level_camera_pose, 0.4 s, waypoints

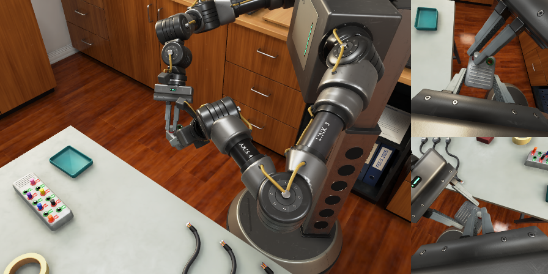R -79 691 780, -6 77 -64, -99 1 10, 10. L -44 718 759, -41 76 50, 78 0 63, 58. Camera 864, 2 68 73, 100 -3 0
R480673445494577436401501510010 L489679440459576550578500563058

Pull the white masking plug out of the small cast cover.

R480671445494576436401501510000 L489680440460576551578500562048
